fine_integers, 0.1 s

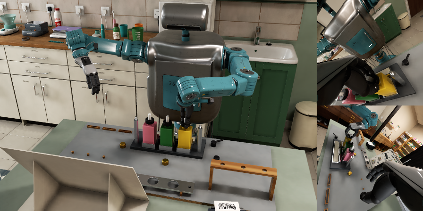R 462 -329 253, -1 1 -100, 72 70 0, 42, tips 15 18 124, 24 75 125, 6 75 126. L 485 75 157, 2 -1 -100, 96 29 2, 28, tips 16 -25 124, 24 -68 125, 6 -68 125. Base. Camera 1622 247 834, -86 -21 -46, -24 97 0
46155,-32908,25334,-12209,-28844,-27,4214,1477,1811,12417,2381,7528,12545,632,7523,12563,48510,7540,15749,18533,25081,78,2825,1568,-2473,12418,2353,-6787,12465,626,-6809,12463,0,0,0

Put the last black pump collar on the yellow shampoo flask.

46152,-32906,25313,-12202,-28839,-42,4198,1444,1825,12403,2378,7522,12547,630,7516,12567,48530,7642,15656,24128,19727,182,1371,1633,-3895,12094,2254,-6087,12300,616,-6119,12257,-4,0,-1
